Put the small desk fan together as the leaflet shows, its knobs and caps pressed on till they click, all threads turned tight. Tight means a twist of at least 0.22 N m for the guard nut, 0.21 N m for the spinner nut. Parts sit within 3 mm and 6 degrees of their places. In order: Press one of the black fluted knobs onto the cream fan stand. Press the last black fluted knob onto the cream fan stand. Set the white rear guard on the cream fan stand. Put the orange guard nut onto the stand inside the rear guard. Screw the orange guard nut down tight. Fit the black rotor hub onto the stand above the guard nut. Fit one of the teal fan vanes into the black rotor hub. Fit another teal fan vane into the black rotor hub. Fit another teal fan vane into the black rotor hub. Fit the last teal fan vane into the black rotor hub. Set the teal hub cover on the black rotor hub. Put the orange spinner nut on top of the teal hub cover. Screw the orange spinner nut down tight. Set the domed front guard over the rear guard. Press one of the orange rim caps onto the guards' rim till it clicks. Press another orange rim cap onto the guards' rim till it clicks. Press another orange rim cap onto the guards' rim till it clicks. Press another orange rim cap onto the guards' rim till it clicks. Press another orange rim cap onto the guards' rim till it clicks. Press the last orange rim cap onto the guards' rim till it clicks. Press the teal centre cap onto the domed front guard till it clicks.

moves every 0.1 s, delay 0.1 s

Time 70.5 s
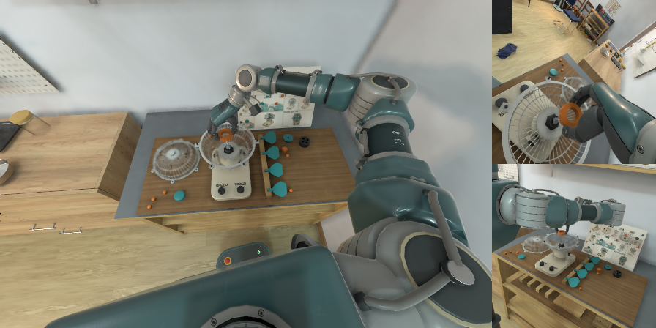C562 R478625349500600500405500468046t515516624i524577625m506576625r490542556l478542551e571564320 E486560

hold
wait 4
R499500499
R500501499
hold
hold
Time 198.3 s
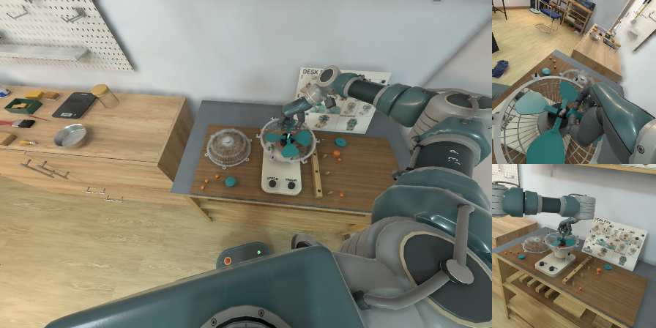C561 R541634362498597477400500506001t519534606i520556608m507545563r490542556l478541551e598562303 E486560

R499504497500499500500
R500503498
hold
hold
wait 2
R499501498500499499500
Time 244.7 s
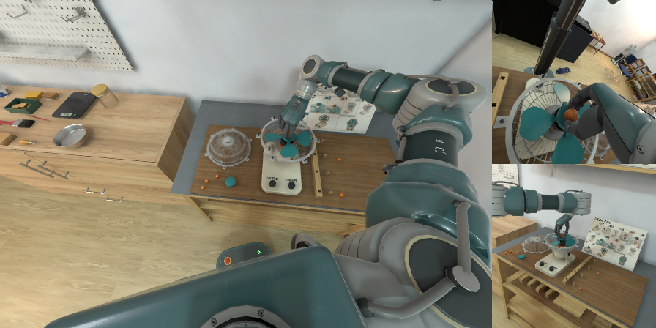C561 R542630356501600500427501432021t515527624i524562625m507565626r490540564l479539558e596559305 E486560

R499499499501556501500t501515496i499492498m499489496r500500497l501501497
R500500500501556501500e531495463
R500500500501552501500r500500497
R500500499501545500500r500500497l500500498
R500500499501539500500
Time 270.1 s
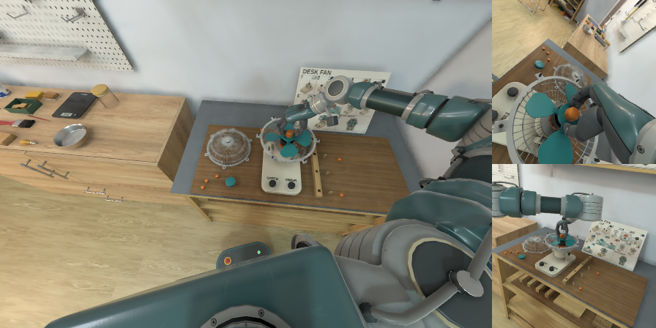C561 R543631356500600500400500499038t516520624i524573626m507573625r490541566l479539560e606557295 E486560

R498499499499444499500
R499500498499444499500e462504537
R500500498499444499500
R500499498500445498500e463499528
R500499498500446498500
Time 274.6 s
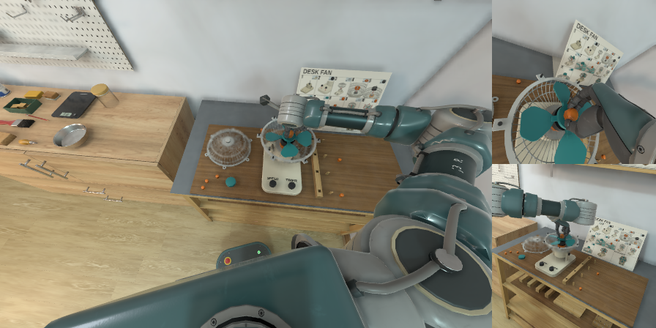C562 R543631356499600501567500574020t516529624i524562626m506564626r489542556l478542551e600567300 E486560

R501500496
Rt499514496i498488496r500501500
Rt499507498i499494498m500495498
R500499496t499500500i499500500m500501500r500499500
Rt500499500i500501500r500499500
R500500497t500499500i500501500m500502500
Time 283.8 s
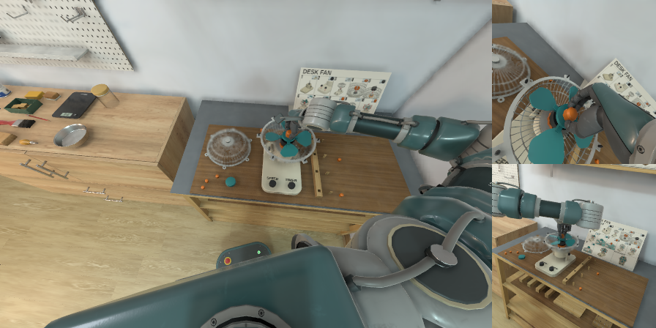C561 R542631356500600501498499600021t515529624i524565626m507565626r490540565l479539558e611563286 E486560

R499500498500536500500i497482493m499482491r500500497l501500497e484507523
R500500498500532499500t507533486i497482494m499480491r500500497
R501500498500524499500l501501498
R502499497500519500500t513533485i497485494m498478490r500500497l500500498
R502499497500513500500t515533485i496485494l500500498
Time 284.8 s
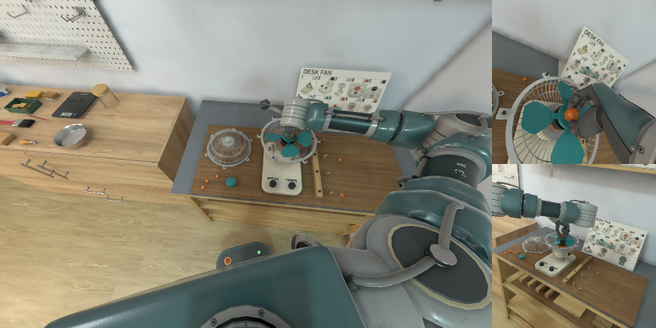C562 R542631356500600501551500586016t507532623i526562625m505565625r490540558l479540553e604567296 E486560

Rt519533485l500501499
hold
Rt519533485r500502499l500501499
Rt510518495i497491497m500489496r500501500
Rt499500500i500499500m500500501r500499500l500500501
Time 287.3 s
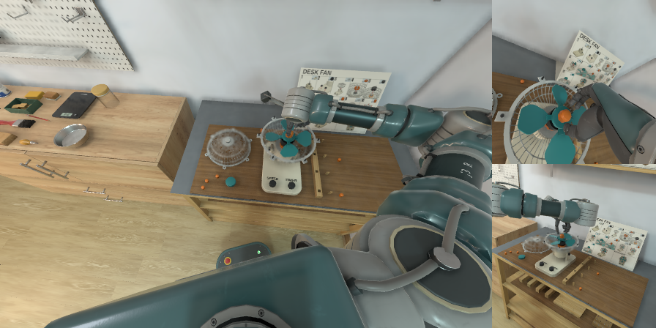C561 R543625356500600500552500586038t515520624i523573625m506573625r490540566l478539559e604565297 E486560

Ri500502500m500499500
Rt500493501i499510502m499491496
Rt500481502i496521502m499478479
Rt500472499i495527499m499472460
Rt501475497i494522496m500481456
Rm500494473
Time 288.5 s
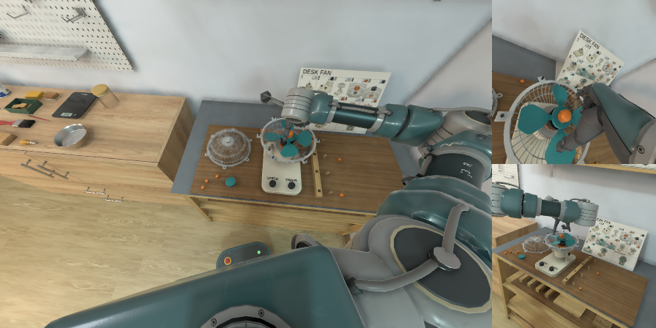C561 R542625356500600500552500586072t515488623i515606624m506544575r490540566l478539559e604565297 E486560

R483495504500495500500t500515500i500483498
R470499508500491500500t500512497i500488495
R459506511500488500500t500509492i500490488e479506521
R453512512500486500500t501511485i501489485e473507524
R451513512501486500500t501510486i501489488e472507523
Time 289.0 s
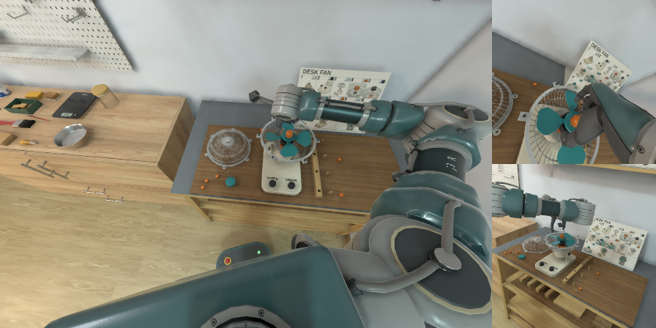C561 R526626361500600500536500593038t516510617i516581614m506544575r490540566l478539559e594568306 E486560

R452516512501486500500t501511489i501491493
R454518512500486500500t499502497i499501500
R457523511500486500500t500513496i501491497m500500498r500500498l501500499
R459528510501487501500t500504499i500498500m500499500r499500500l500500501
R460531510501488501500t501508498i502491497m500500499r500500499l501500500
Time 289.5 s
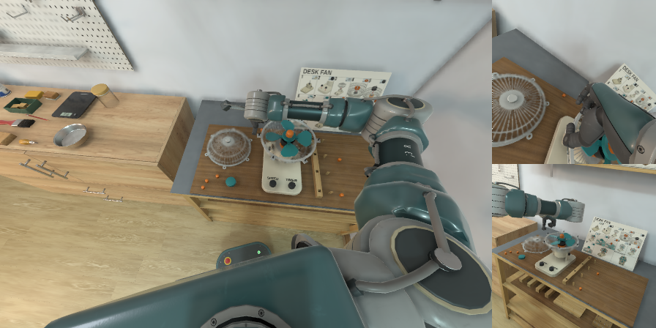C562 R502638367500600500511500599017t516524606i517570607m506544573r490540565l479539559e578574315 E486560

R461532510500489500500t500495500i499502501m500500501r500500501l500500501e469515510
R462531510501489500500t500498500i500499500e468513509
R464530509501489500500t500498501i499504502
R468527507500490500500i500502501
R474522506501492501500
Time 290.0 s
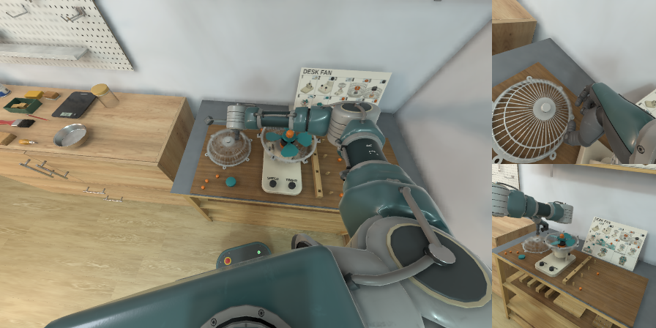C562 R484653372501600499493501600020t516522606i517570608m506544574r490540566l479539560e561582320 E486560

R481516505501494501500
R488511503501496500500
R494506501
hold
hold
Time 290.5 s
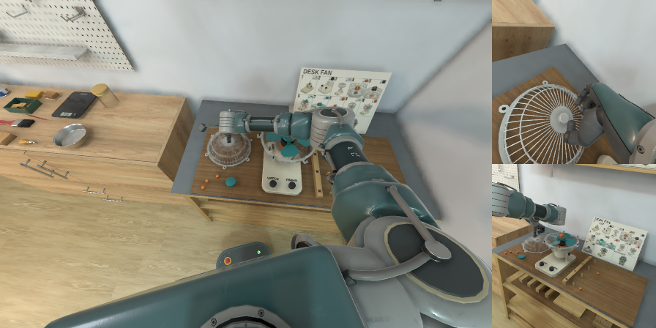C562 R476660374500600500485500599020t516523607i517571608m506544574r490540566l479539560e555585320 E486560

hold
R499499498
hold
hold
hold
R498506496
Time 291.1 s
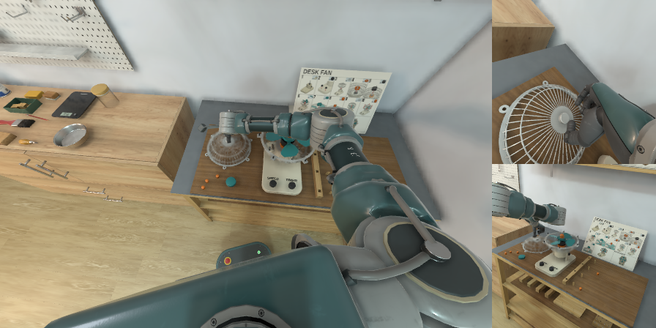C562 R476659374500600500485500599020t516523607i517571608m506544574r490540566l479539560e555585320 E486560

R497512492
R497516493
R499517497500500500500e494506499
R499516499
R499510500
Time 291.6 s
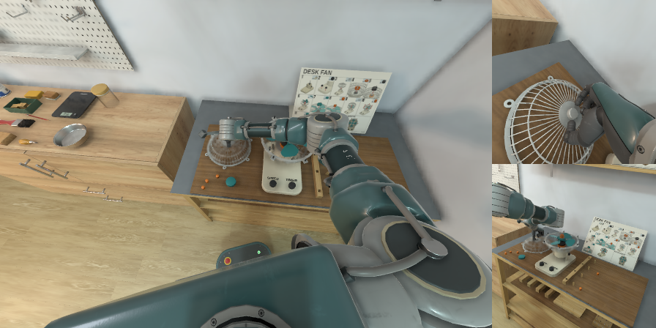C562 R475667372500600500485500599020t516523607i517571608m506544574r490540566l479539560e553589319 E486560

R499505498
hold
R500501498
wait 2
R500500499t501505500i500495500
R501500499
hold
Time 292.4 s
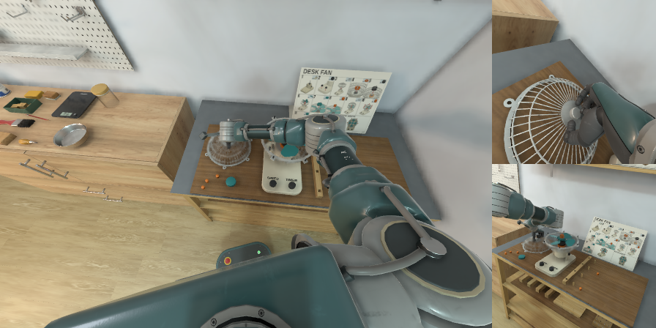C561 R476668373500600500485500599015t517526607i517568607m506544574r490540566l479539560e553589319 E486560

Ri500495500
Rt500501500
Rt500501500i500495500
Rt500503500i500501500
Rt500500499i500499500
Rt500503498i500497498m500500499r500500499l500500499
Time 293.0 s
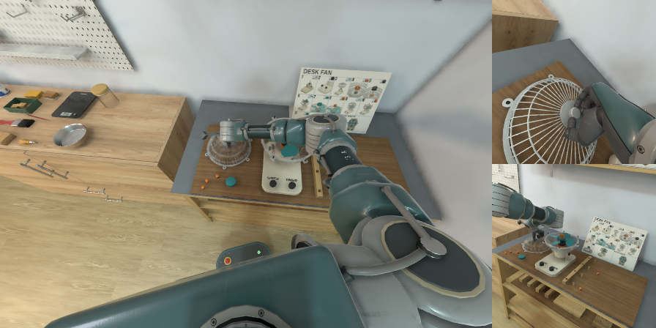C561 R476668372500600500485500599011t517528606i518565608m506544574r490540566l479539560e553589319 E486560

Rt500505497i501492497m500500497r500500497l500500497
Rt501508497i502491496l501500497
R499499499m500500497r500500497
R499497499t501509497i502490496m500500497r500500497l501501498
R499493499m500500497l500500498
R499483499m500500497r500500497l500500498
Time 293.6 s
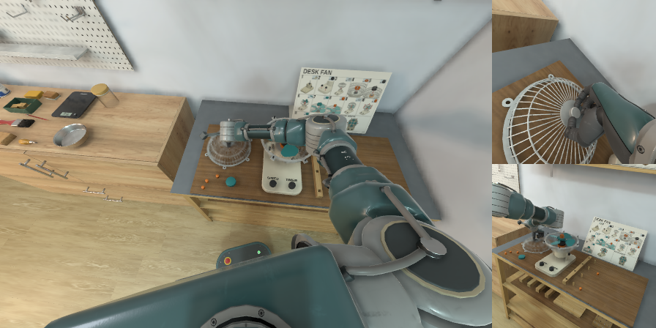C562 R476668372500600500485500599010t518529606i518564608m506544570r490540562l479540556e553589319 E486560

R499472499m500500497r500500497l500500498
R499459499
R499451499m500500497r500501498l500501498e509475507
R499446499e508472508
R499446499m500500497r499501498l500501498e509473506
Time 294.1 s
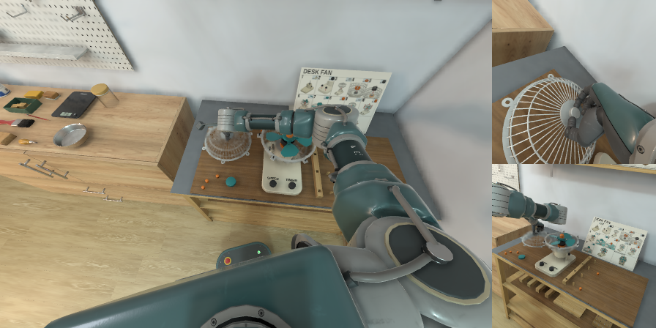C562 R476649372500600501485499599009t518529607i518563608m507544566r491541558l479540553e558579321 E486560

R501446498499500500500e508475505
R505446498499499500500e512474503
R515450496499496500500m500501499r500502499l500501499e521475499
R526455495500494500500
R537464493500492500500
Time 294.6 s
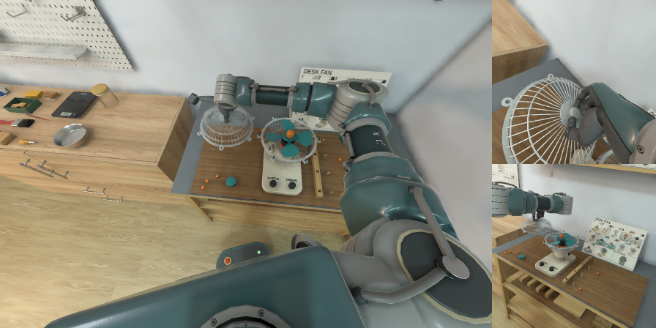C562 R481622372500600500481500598010t518529607i518563608m507544563r490542556l478542551e568566321 E486560

R544473491500489500500
R548479491499488500500
R549483491499488500500
R549486491500488500500e545488468
R550489491500488500500
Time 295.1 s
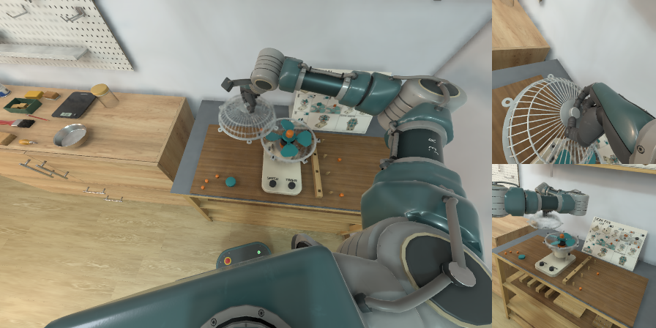C562 R505609368500600500461500592010t518529607i518563608m507545563r490543556l478542551e593559308 E486560

R551496490499487500500
R552504490499487500500
R551508490500488500500
R548510491500489500500
R538514493500490500500
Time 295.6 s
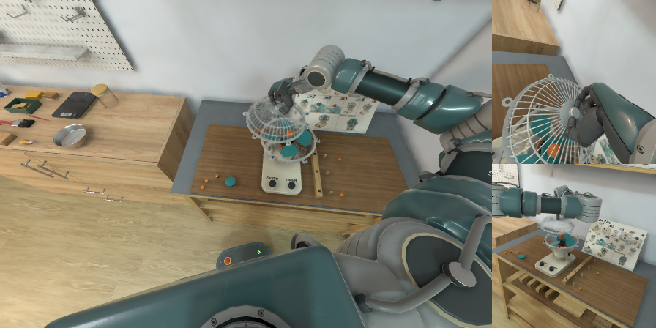C561 R533610364500600500441500581010t518529607i518563608m507545563r490543556l478542551e611558288 E486560

R527517495500493500500
R513517496
R504514497500499499500
R499509498
R499505499
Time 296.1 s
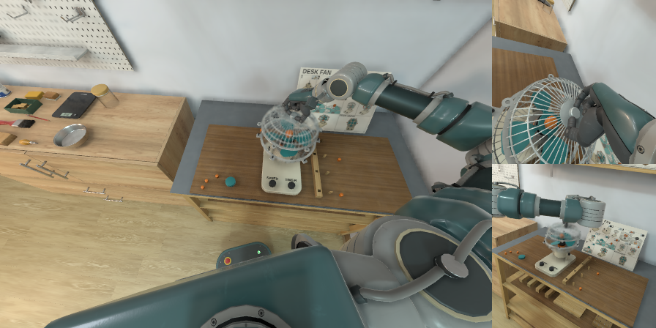C561 R543619363500600500435500576010t518529607i518563608m507545563r490543556l478542551e613559283 E486560

R499503499
R499502499
R499501498
R499500498
hold
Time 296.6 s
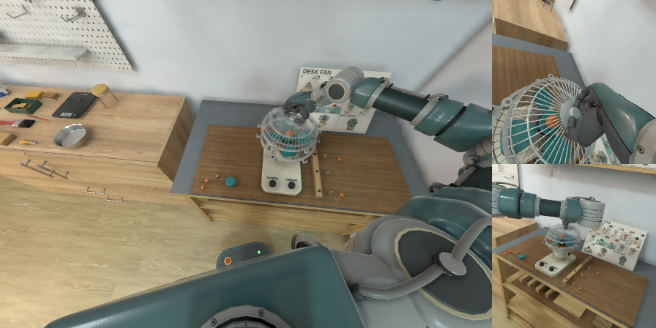C561 R543620363500600500435500576010t518529607i518563608m507545563r490543556l478542551e613559284 E486560

hold
hold
R498500494
R498501489
R498501487
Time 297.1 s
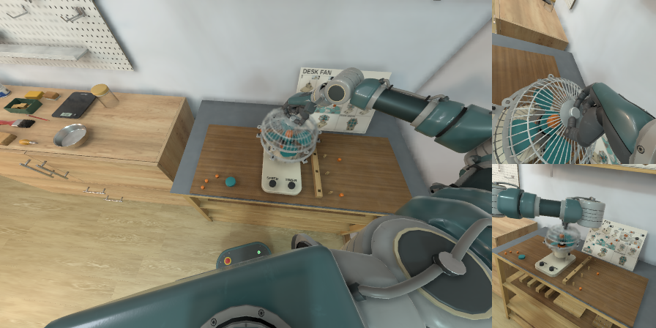C561 R543621361500600500435500576010t518529607i518563608m507545563r490543556l478542551e614559282 E486560

R498501487
R498502490
R498503493
R499502496
hold
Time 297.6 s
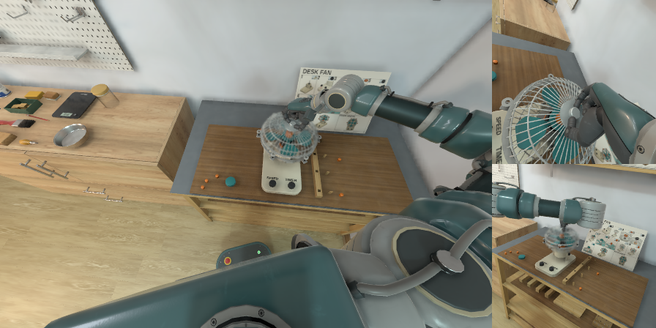C561 R542622357500600500435500576010t518529607i518563608m507545563r490543556l478542551e615559280 E486560

hold
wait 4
R499503499
R499507499
hold
R499501498
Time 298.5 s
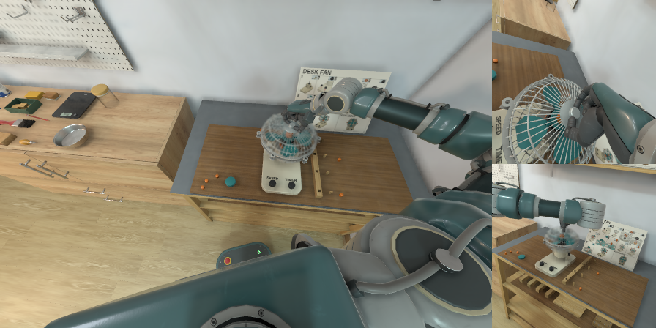C561 R542624357500600500435500576010t518529607i518563608m507545563r490543556l478542551e615559281 E486560

hold
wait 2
R499503499
R499505499
R499505498
R499504498
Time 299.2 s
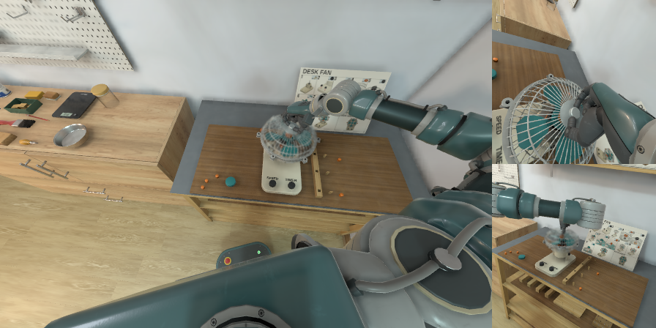C561 R542626357500600500435500576010t518529607i518563608m507545563r490543556l478542551e615560281 E486560

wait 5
R499501499t501504498i501495498
R499500499t499500500i500499500
Rt500499500i500501500
R499499499t500498500i500502500
R499497499t500497500i500503500
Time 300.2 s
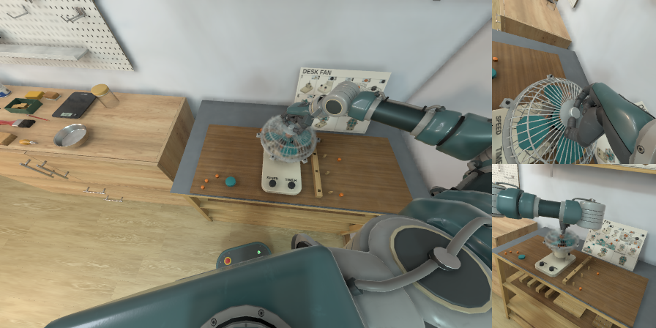C561 R542626357500600500435500576012t518528607i518565608m507545563r490543556l478542551e615560281 E486560

R499494499t499497500i499503500
R499491498t499496500i499504500
R499488498t499498500m500499504r500499502l500499501
R499485498m500498507r500498506l501498505
R499485498m500498508r500499505l500498504
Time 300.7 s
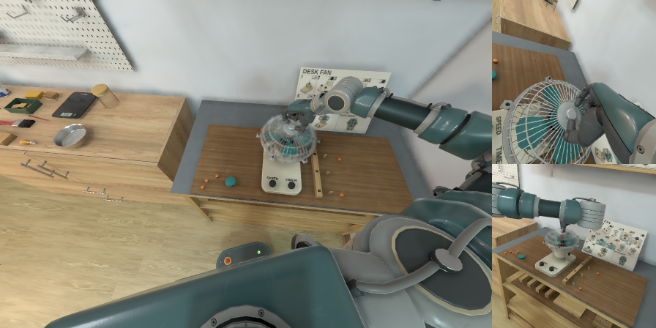C561 R542621357500600500435500576018t517524607i517569608m507544566r490542558l478541552e615559280 E486560

R499488499m500500506r500499503l501498504
R498491499m500501505r500500502l500499504
R498494499r500500502l501499504
Rr500500502l500501503
Rr500500502l501500502
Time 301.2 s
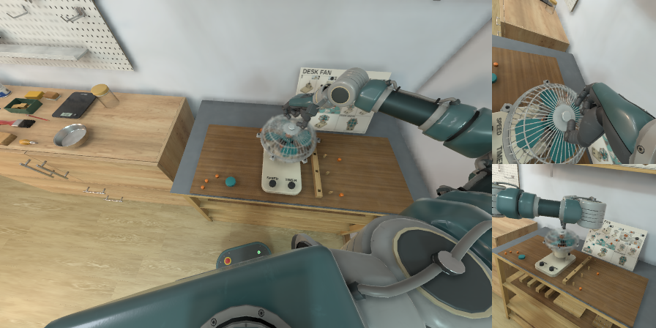C561 R542617357500600500435500576018t517524607i517569608m507544574r490541563l478539559e615558280 E486560

Rr500500502l500500501
Rr500500502
Rt501498504i499504506
Rt501489513i497515514r500499501
Rt500476517i498528516
Rt498469512i499530509
Rt499476504
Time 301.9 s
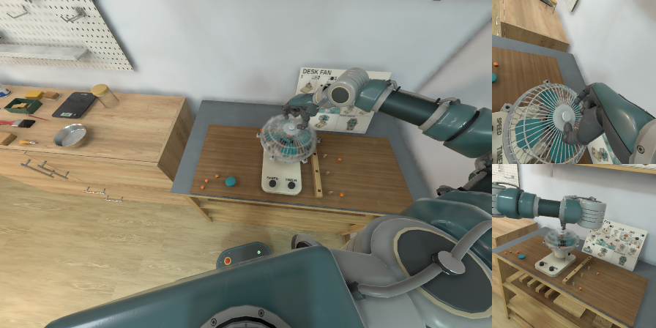C561 R542617357500600500435500576045t518508622i514592624m507544574r490540566l478539560e615558280 E486560

Rt499487500i501508499
Rt499494499
hold
R501499498t499506501i500498501
R508496498500503500500t500511501i500492501
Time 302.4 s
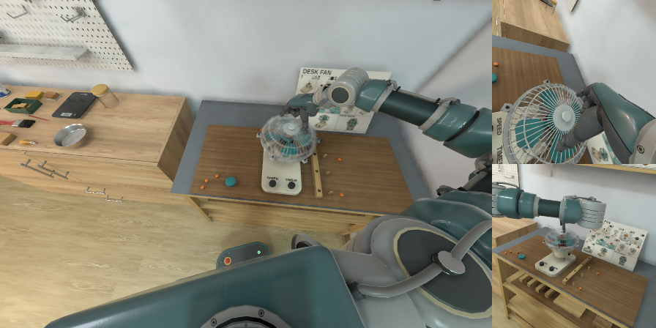C561 R542617357500600500435500576071t515488623i515605624m507544574r490540566l478539560e615558280 E486560

R518494498500506500500t500512501i500489501
R532498497501511501500t500512500i500488501
R544506496501514501500t499512500i499487500
R549512495501516500500t499512500i499487500
R549516496501516500500t500513500i500489500
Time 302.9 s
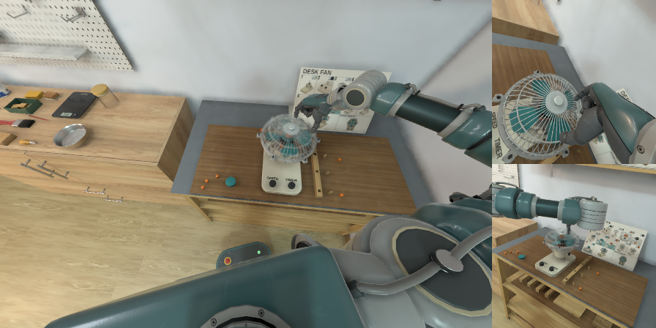C561 R558618357499600501449499586044t515507624i515588625m507544574r490540566l478539560e620555268 E486560

R545522497502515500500t500512500i500488500
R541528497502514500500t500510500i500488500
R538533496501513500500t500509500i500489500
R536536496501512500500t500502500i500495500
R535537496501512500500t500503500i500497500
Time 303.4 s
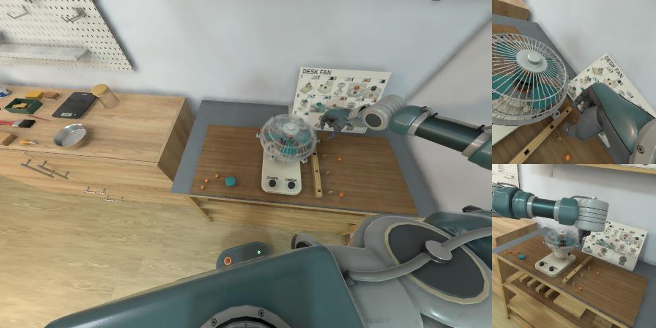C561 R581633356498600503474497596019t515523625i515570625m507544574r490540566l478539560e622553262 E486560

R534537497501512499500t501503499i501495499
R534537497501511499500t501513497i502486497m500500498r500500498l501501498
R534537497501511500500t500503499i500497499m500500501r500500501l501500500
R533537496501511500500t501510498i501491498m500500499r500500499l500500499
R531535497502511499500t500494502i499508502m500500501r500500501l500500501
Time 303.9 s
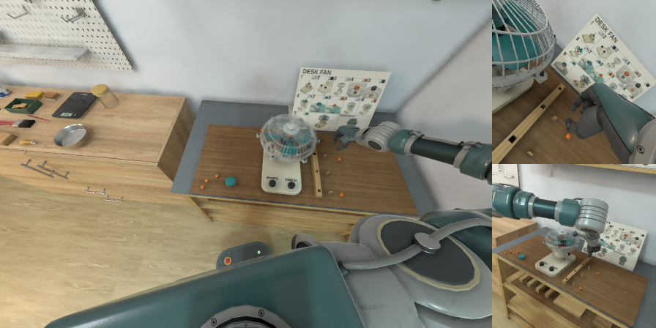C561 R600653356499600504495496600007t515530623i516562624m507544573r490540565l479539559e620557266 E486560

R527530497501510499500
R522524497501508500500
R516516498501505500500t499497500
R510510498501504499500
R504504499
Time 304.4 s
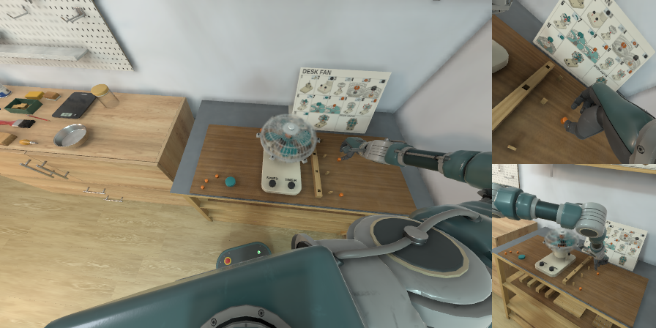C561 R613667355500600506509494599016t515525624i515568626m507544574r490540566l479539559e619561270 E486560

hold
R499499499500500500500
R499499499
hold
hold
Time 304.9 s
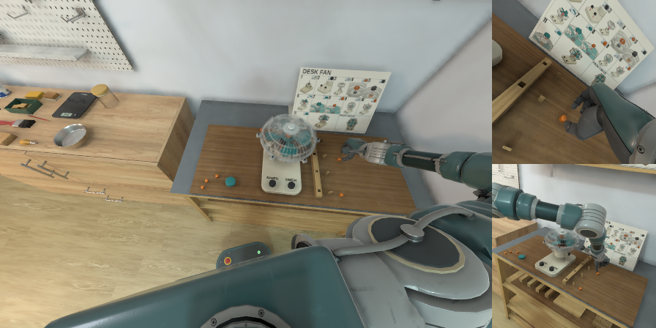C561 R614668355500600506510494599016t515525624i515568626m507544574r490540566l479539559e619562270 E486560

hold
R500507500
R501516501
R501520501
R501518500
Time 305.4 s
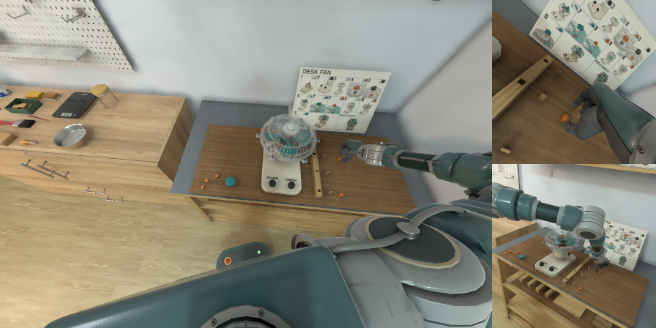C561 R614674356500600506510494599016t515525624i515568626m507544574r490540566l479539559e617566273 E486560

R500514499
R499509498
R499504498
hold
Rt500499501
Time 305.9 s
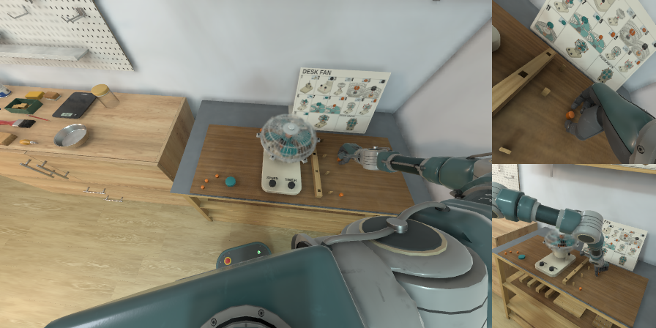C561 R615678356500600506511494599014t515527624i515568626m507544574r490540566l479539559e617569274 E486560

hold
hold
R499500499t500504501i500495500
R498499499t500504500
R498499499t500505500i500494500
Rt500507500i500494500
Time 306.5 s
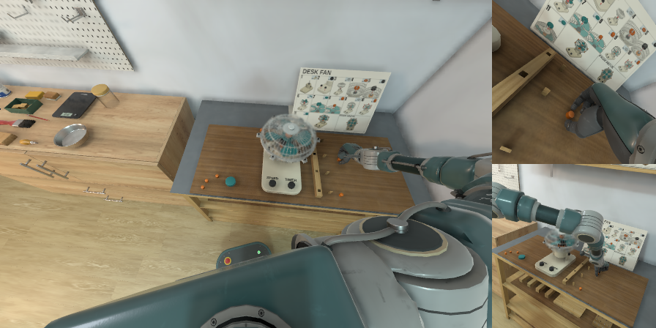C561 R614678355500600506511494599011t515528625i516564626m507544574r490540566l479539559e617569274 E486560

Ri500494500
Rt500507500i500494500
Rt500508499i501494500
Rt501507498i501495499
Rt501512496i501491496m500500498r500500498l500500498
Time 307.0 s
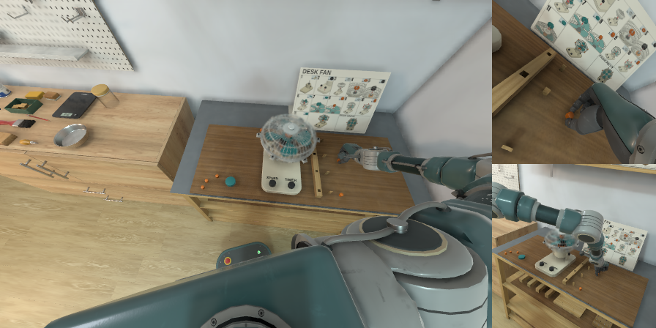C561 R614678355500600506511494599004t515532626i516558627m507544574r490540566l479539559e617568274 E486560

Rt502516494i502487494m500500497r500500497
Rm500500497l501500497
Rt501516495i502487495m500500497r500500497
R499496500m500500497r500500497l501501498
R499493500m500500497l500500498
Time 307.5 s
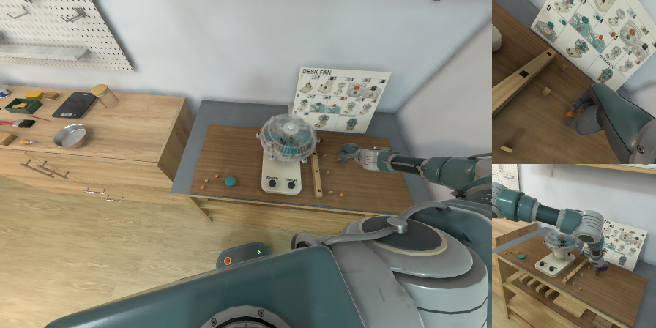C561 R614678355500600506511494599002t515534624i516557625m507544570r490540562l479539556e617568274 E486560

R496485499t502515496m500500497r500500497l500500498
R492477498
R484467498m500500497r500501497l500501498
R476462498
R471460497
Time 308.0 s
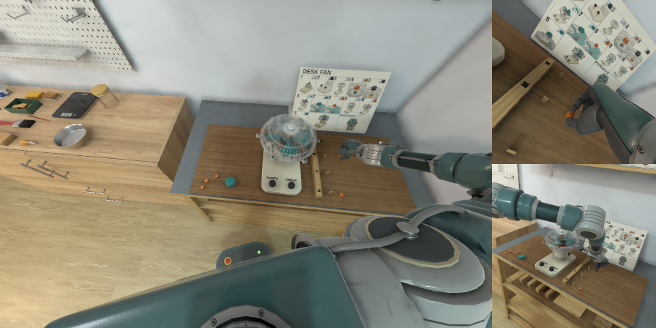C561 R609666355501600506511494599002t514534625i516557625m507544566r490540558l479540553e619560269 E486560

R469460497m500500497r499501499l500501498
R468460498500501500500
R468460499
R468460499m500501499r500501499
R468460499
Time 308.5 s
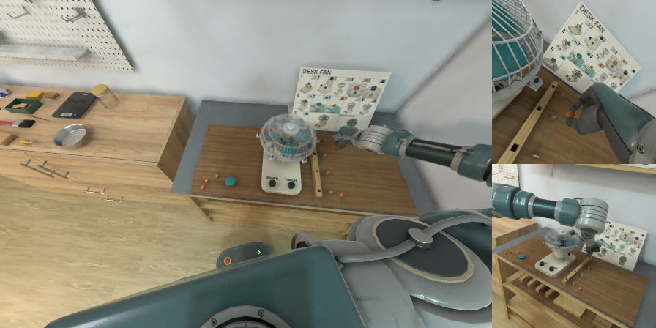C561 R593645355501600506511494599002t514534625i516558625m507544563r490541557l478541551e621553263 E486560

R467462498
R467464498
R469472499
R473481499
R482493499
